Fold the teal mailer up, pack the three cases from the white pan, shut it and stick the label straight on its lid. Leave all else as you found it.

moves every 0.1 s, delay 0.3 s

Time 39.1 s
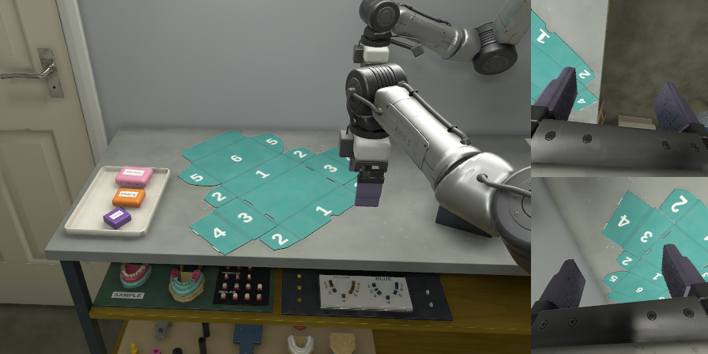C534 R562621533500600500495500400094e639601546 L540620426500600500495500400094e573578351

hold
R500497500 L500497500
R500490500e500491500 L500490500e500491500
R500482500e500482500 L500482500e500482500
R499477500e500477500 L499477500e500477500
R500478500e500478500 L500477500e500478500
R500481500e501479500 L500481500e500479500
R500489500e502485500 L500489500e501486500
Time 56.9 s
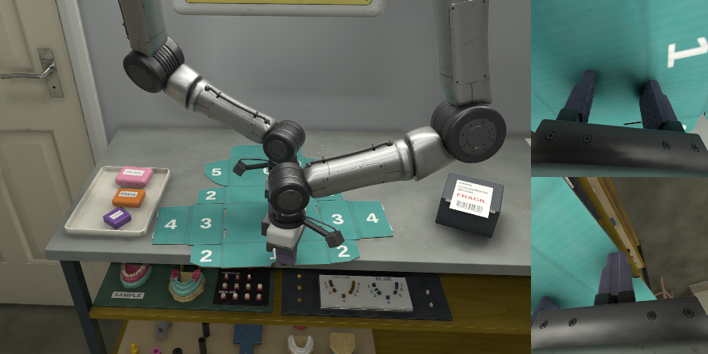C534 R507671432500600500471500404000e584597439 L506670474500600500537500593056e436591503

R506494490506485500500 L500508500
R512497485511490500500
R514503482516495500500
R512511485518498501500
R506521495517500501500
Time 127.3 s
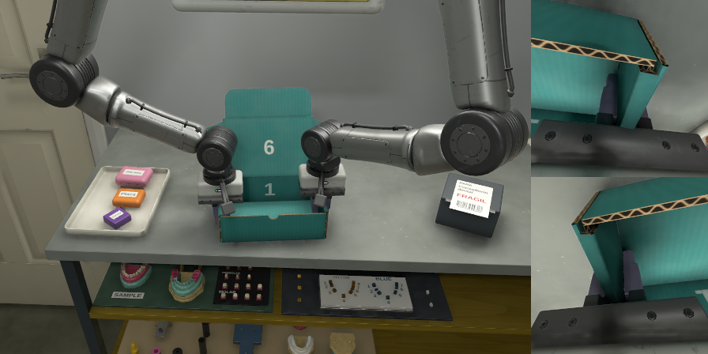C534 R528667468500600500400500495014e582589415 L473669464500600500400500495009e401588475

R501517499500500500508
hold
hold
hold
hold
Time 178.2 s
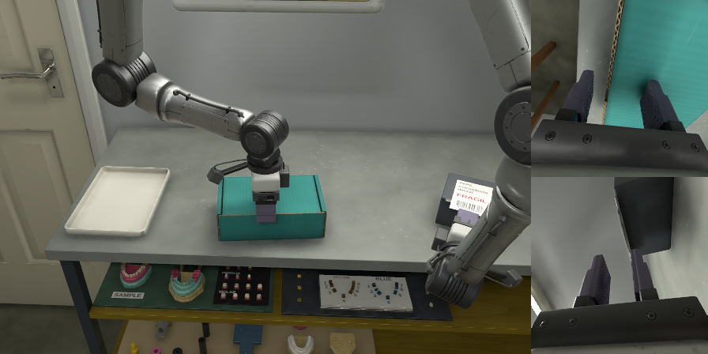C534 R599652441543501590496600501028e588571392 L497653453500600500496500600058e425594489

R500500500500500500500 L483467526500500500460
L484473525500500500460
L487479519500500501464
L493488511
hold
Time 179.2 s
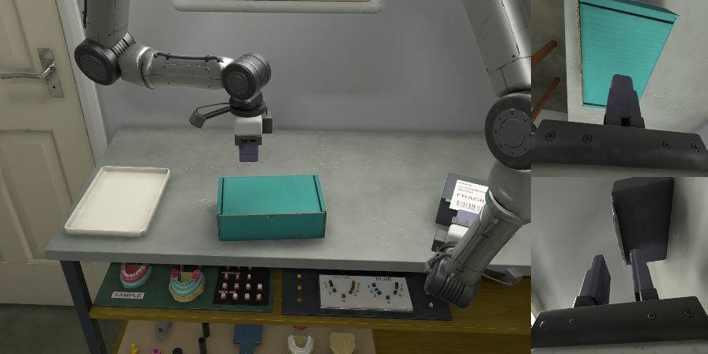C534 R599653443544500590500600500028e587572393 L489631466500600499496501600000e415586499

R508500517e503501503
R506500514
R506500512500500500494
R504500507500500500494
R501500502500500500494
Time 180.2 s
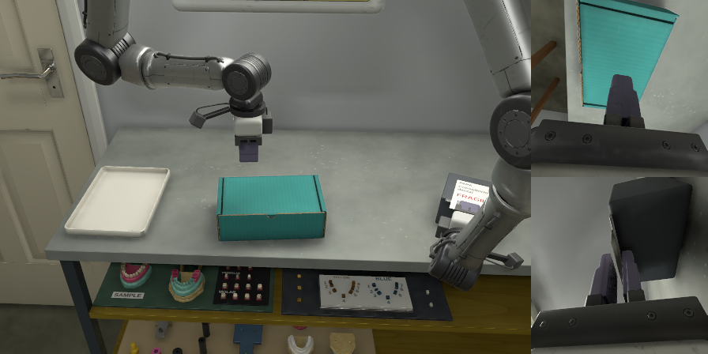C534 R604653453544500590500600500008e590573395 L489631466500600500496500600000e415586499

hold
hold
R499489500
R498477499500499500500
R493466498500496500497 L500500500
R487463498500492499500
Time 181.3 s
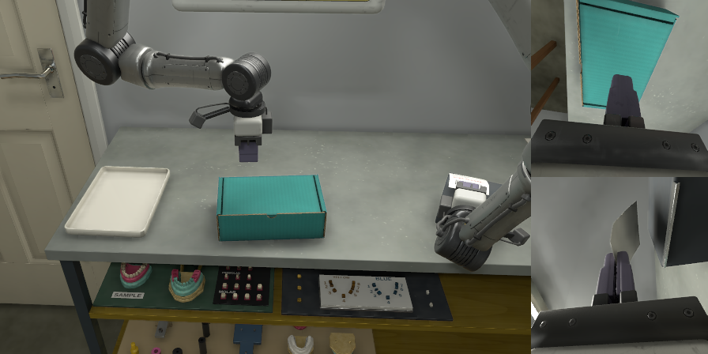C534 R599638453534501594500600499000e598560387 L489631466500600499496501600000e414586500

R472498507499480499500e531501524
R473498507499480499500e530502527
R472499507499480500500e527502527
R472499507499480500500e523503527
R473498506500480499500
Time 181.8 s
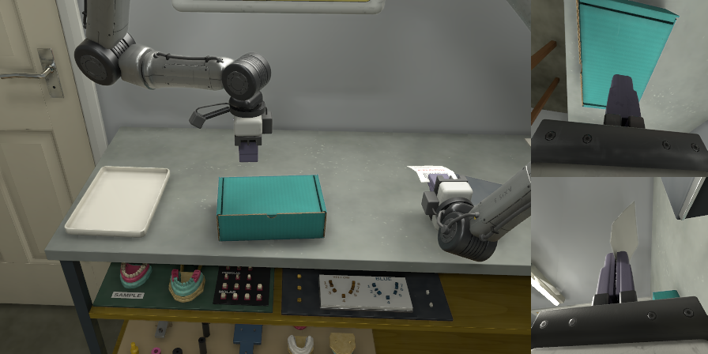C534 R582636458494502600502600498000e613560396 L489631466500600500496500600000e415586499

R472498506500479499500
R471499505499479500500
R471499505499480500500e515504526
R471499505499480499500e515505529
R470500505499480499500e514507533
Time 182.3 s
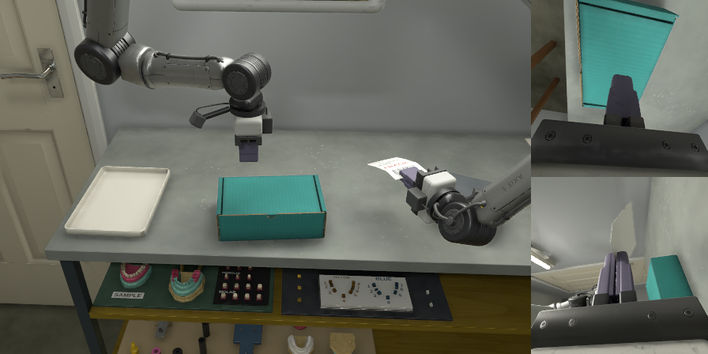C534 R569635461462503592504600498000e621561406 L489631466500600500496500600000e415586499

R469500505499480499500e512508536
R468500504499480499500e509510538
R467500504499480500500e506511540
R466501503499480500500e503512541
R464502503499480499500e499513543
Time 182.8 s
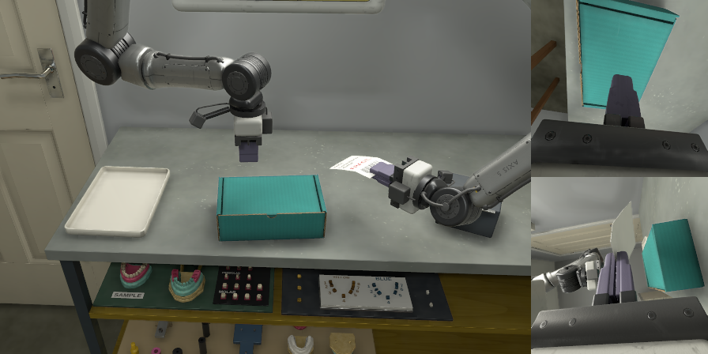C534 R553635464431505573505600498000e628564422 L489631466500600500496500600000e415586499

R463502503499480499500e495515544
R462503503499480500500e492515547
R462503503499479500500e488516550
R461502502499479499500e483514553
R462502502499480499500e479513556
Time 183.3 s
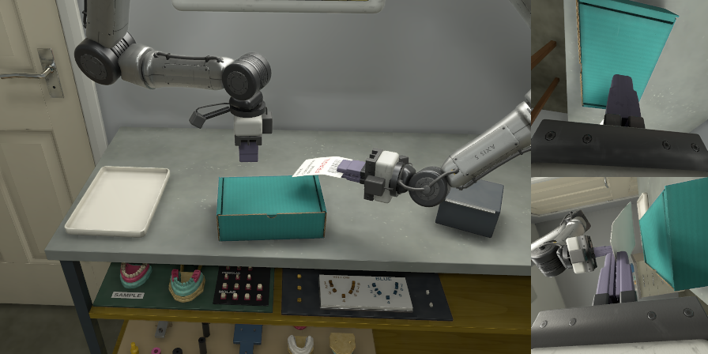C534 R535636466410507543507600499000e629571443 L489631466500600500496500600000e415586499

R464502502499481500500e474511558
R469503502499483500500e473508553
R476502502500486499500e475505543
R486501501500492499500e485502526
R495500500
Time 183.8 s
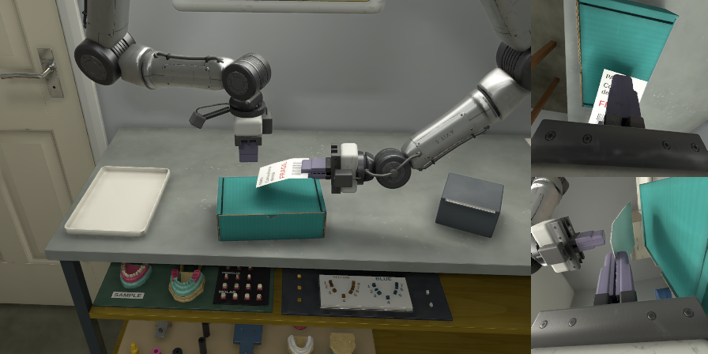C534 R515637467401508508508600500000e620578471 L489631466499600500496500600000e415586499

hold
hold
R500506501500500497500
R501513500500500493500e498501502
R501515499501500490500e498500503
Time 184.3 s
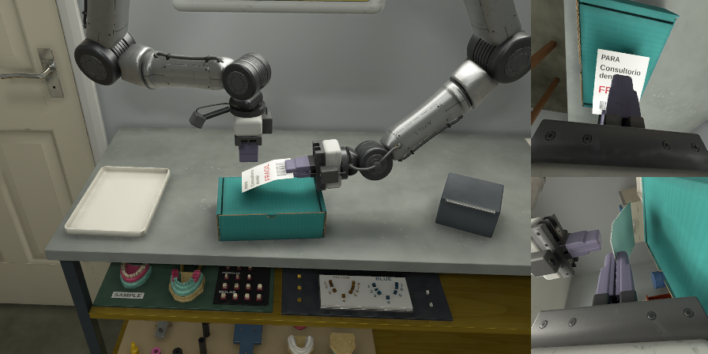C534 R508638467400509495509600500000e614579483 L489631466500600500496500600000e415586499

R501514499501500487500 L501502500
R501513500501500484500 L505512501
R502513500501500483500 L509524502500499499500
R502512500501500483500 L512534502
R501510500501500484500 L512539502e513506496
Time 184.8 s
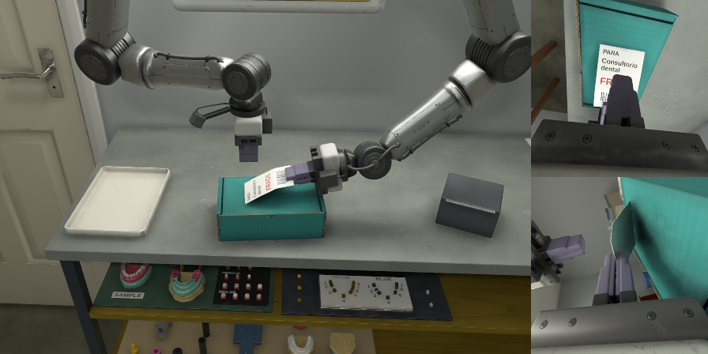C534 R509644467403525495525597501000e614579482 L489632466499600500496500600000e415587499

R501508499501500488500 L510535501501500500500e512505497
R501506500501500491500 L505528501e508504497
R500504501501500495500 L502520500
L500515501
L500508501
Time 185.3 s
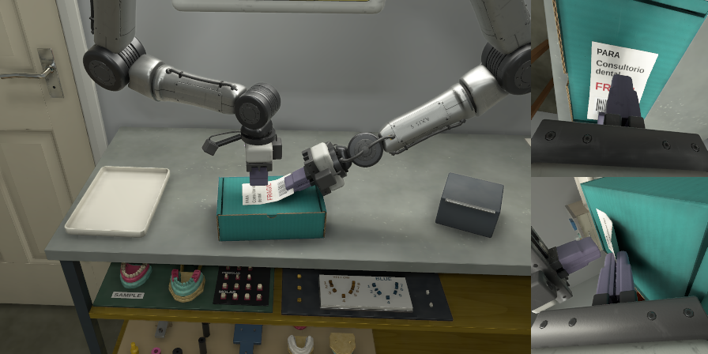C534 R509649467413549495549587502000e617580472 L494648467500600500495500600000e420589497

hold
R500499500
hold
R500499500498500500510
R500499500498500500509
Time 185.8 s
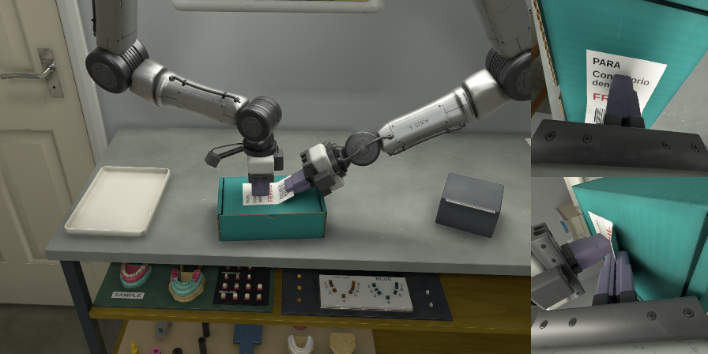C534 R509651467415553496553585504000e617581468 L495654467500600500495500600000e421590496

hold
hold
R502500500
R508499501500500500500
R516499501
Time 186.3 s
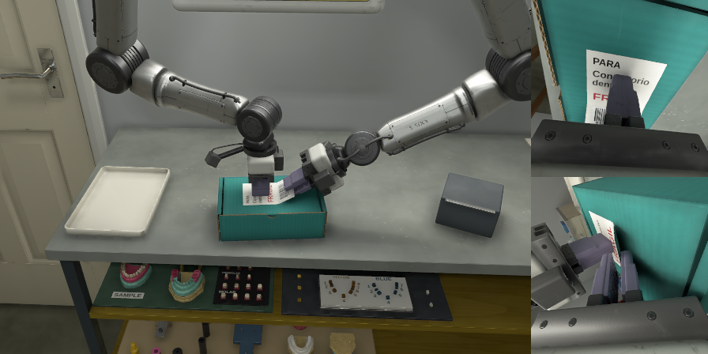C534 R509650467415553496553585503010e617581468 L495654467500600500495500600000e421590496

R521498502
R524495502500500501540
R532487502500500503540
R541480502500500504540 L500504500
R547476504499500503540 L501497500
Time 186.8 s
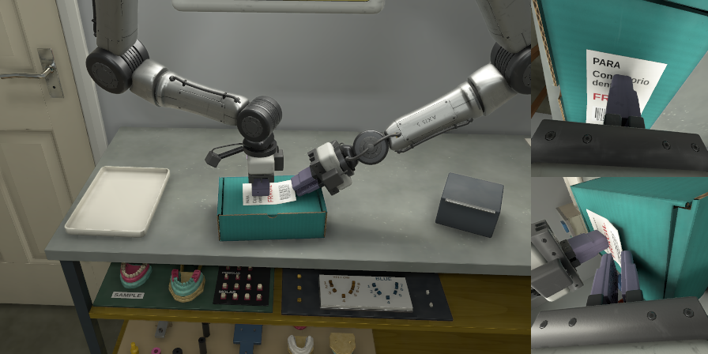C534 R516650468415553496553585503009e622576472 L495654467500600500495500600000e421590496

R546474503499500503538e528459517 L504489500
R538478503500500503500 L512484501
R528484501 L520486501
R515491501 L526492502
L527499502
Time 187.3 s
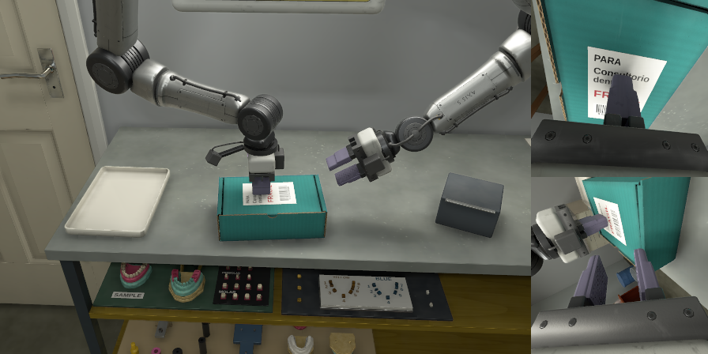C534 R536640469413548496548587502040e635561480 L496652467500600501495499600000e421590496

L519508501
L511516500
L504517501
L501513501e503500501
L500507500
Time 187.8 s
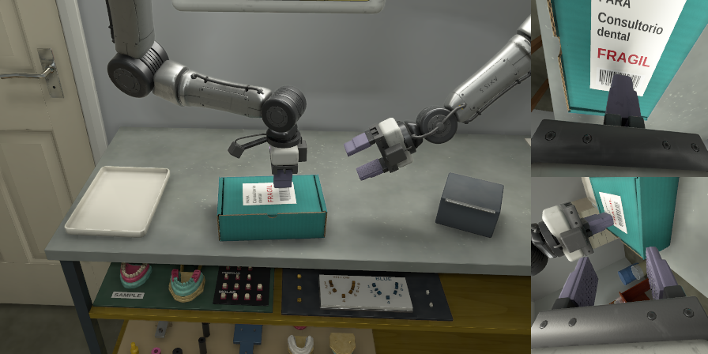C534 R544635469412547496547588503060e639553481 L508650467500600500495500600000e433593496

L500503500
L499496500
L497485499500500499540
L492471498500500500540
L486463496500500500540
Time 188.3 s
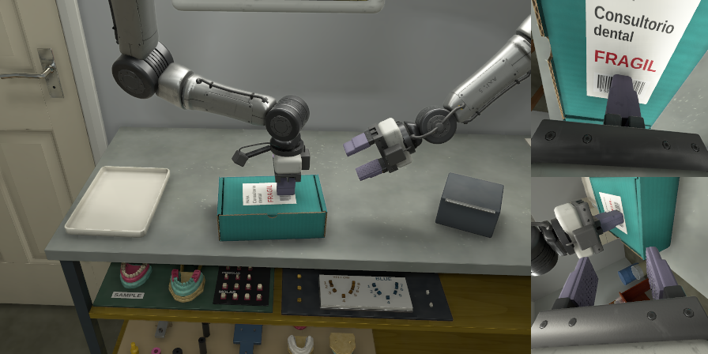C534 R543635469412547496547588503060e639553481 L509654468500600501495499600000e433593496

L476465492500500500540
L467470488500500500540e472493502
L463474486500500500540
L465475487500500500534
L471480489
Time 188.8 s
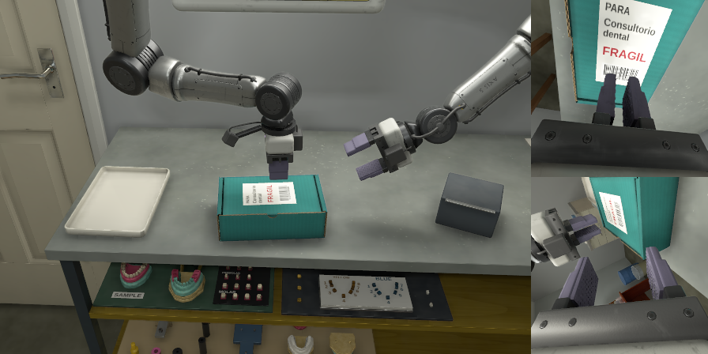C534 R544635469412547496547588503060e639553481 L501638465501600501495499600022e424590498

L478486492
L488493496
hold
L500500500
hold
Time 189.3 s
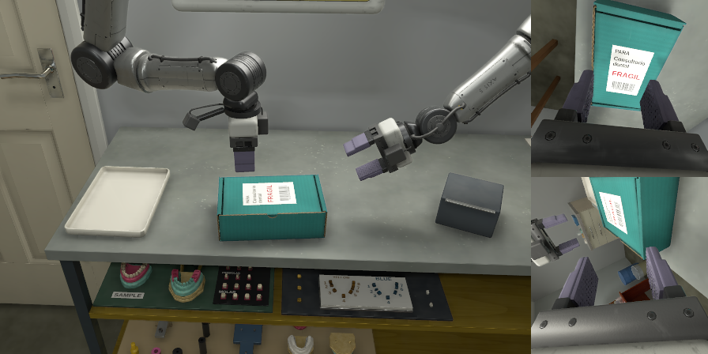C534 R543635469412547496547588503060e639553481 L486628460501600500495500600060e413587496

hold
hold
hold
hold
hold
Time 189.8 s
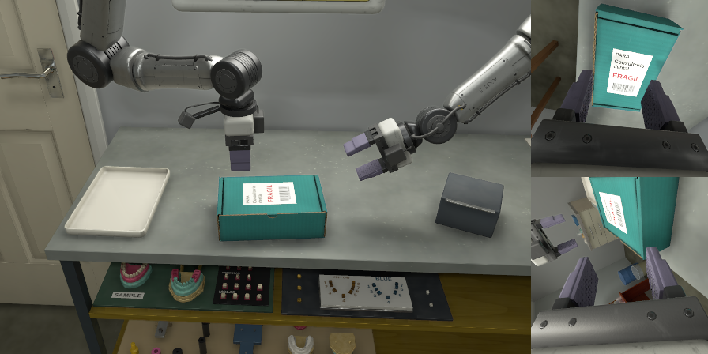C534 R543635469412547496547588503060e639553481 L485627460501600500495500600060e412587496

hold
hold
hold
hold
hold
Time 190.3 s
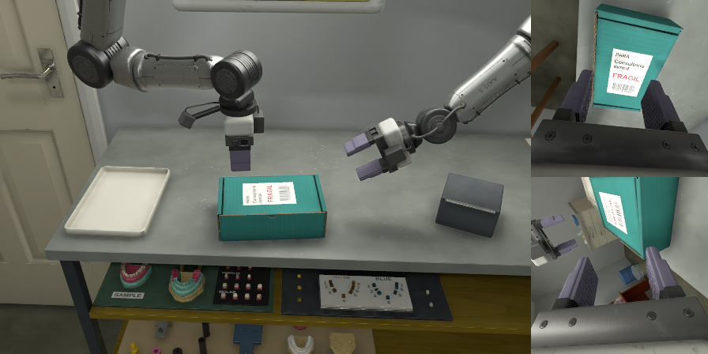C534 R543635469412547496547588503060e639553481 L485627460501600500495500600060e412587496

done
